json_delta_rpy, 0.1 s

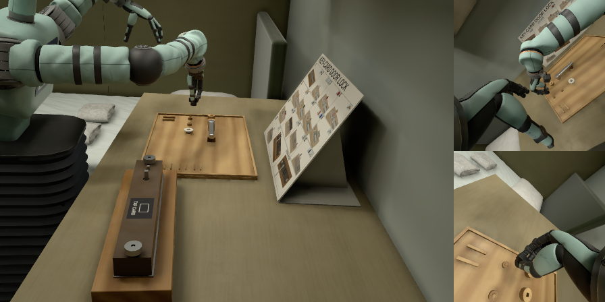R 544 122 901, -6 -13 -99, 37 92 -14, 6, tips 13 30 104, 20 49 105, 4 48 105. L 383 133 1084, 0 0 -100, -100 0 0, 81, tips 13 10 103, 18 -89 104, 3 -90 105. Base. Camera 474 -1218 1327, 13 90 -41, 99 -12 5

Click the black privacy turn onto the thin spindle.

{"right": {"position": {"x": -4.8, "y": -20.3, "z": 2.5}, "rotation": {"roll": 1.0, "pitch": 0.5, "yaw": 8.0}, "grip": 0.00}}
